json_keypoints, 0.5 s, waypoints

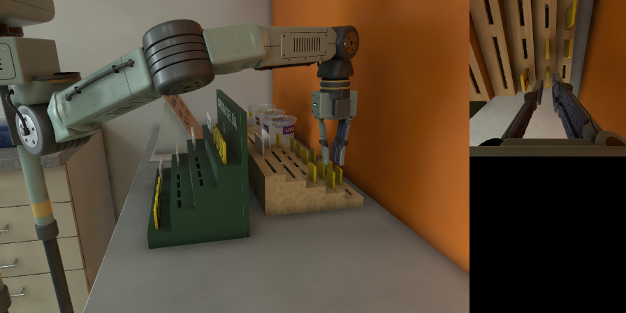R 825 -44 115, 1 -1 -100, 100 -1 1, 16. Base. Camera 504 -763 359, 13 95 -30, 99 -14 -4
{"arm": {"points": [823.8, -43.1, 234.5, 806.6, -43.6, 114.4, 842.6, -44.1, 114.7]}, "base": [0.0, 0.0, 0.000]}

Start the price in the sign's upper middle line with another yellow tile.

{"arm": {"points": [825.0, -44.7, 203.5, 806.7, -44.4, 83.5, 842.7, -44.5, 83.4]}, "base": [-0.1, 0.2, 0.000]}
